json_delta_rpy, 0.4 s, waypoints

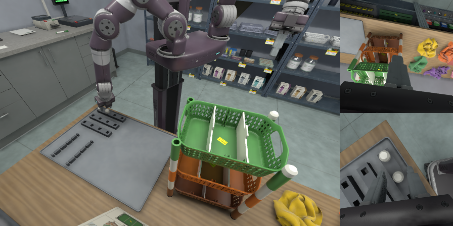R -191 -472 66, -45 1 -89, 3 100 0, 41. L 415 -2 480, 13 -34 -93, 93 37 0, 0. Base. Camera 567 -671 680, -52 51 -68, 67 74 5

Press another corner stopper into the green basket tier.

{"right": {"position": {"x": 1.8, "y": 0.9, "z": -24.0}, "rotation": {"roll": 0.0, "pitch": -0.1, "yaw": 0.3}}, "left": {"position": {"x": -0.2, "y": -0.3, "z": 0.0}, "rotation": {"roll": 0.0, "pitch": -0.2, "yaw": -0.6}}, "base": {"forward": 0.0, "left": -0.3, "turn_left": 0.1}}
